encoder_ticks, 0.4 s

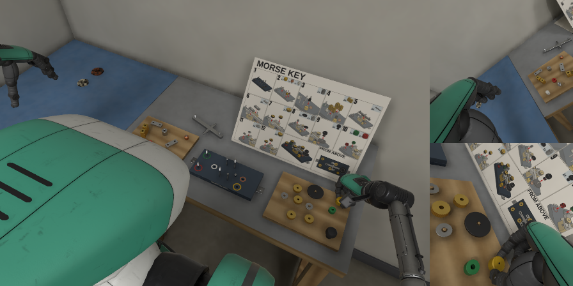R joints 49 67 -51 85 92 -52 -30, 542 -359 32, 0 0 -100, 80 60 0, 8, tips 15 31 124, 15 63 125, 7 44 67, -10 40 59, -21 40 54. L joints -6 69 70 125 90 -115 17, 284 431 359, 0 0 -100, -100 0 0, 96, tips 15 12 123, 21 -106 124, 4 -106 125, -13 -107 122, -28 -104 102. Torso joints 286. Base. Camera -45 -220 849, 58 28 -77, 44 -90 1
2610,2809,1470,3019,3093,1459,1704,8,15,31,124,15,63,125,7,44,67,-10,40,59,-21,40,54,1982,2832,2848,3473,3073,739,2239,96,15,12,123,21,-106,124,4,-106,125,-13,-107,122,-28,-104,102,286,0,0,2048

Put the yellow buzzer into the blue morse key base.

2627,2821,1481,3037,3093,1432,1722,0,18,56,114,20,35,114,7,44,63,-10,41,57,-21,41,51,1982,2832,2849,3473,3073,738,2239,96,15,12,123,21,-106,124,4,-106,125,-13,-107,122,-28,-104,102,286,0,0,2048
